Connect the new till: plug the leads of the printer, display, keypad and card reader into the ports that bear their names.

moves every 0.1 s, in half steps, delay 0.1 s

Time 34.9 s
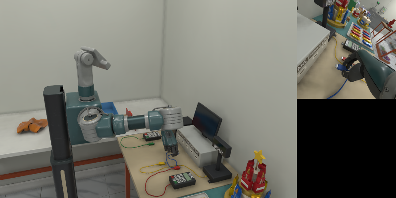C522 R538690516515599504521501402012t515532624i524560626m506558625r490543556l478541551e523610465

R504500502500502500500
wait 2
R498500501
hold
R499498503
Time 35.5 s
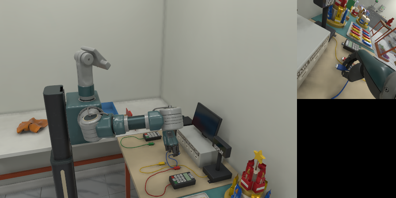C522 R539690516515599504520501402012t515532624i524560626m506558625r490543556l478541551e523610466

hold
R498498501
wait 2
R511500505500502500500
R528500509498504501500
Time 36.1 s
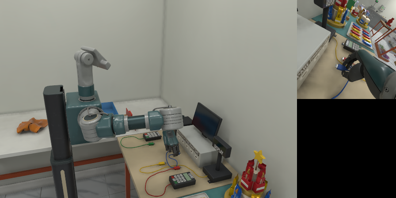C522 R540690516515599504520501402012t515532624i524560626m506558625r490543556l478541551e524610466

R542500515498506501500
R549500517498506501500
R545498515497504499500
R536498514t503508498i499493498
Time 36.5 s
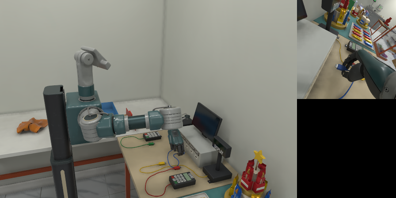C522 R550690519513599502516500401012t515532624i524560626m506558625r490543556l478541551e524611471

R524498510t503509498
R516498506
hold
hold
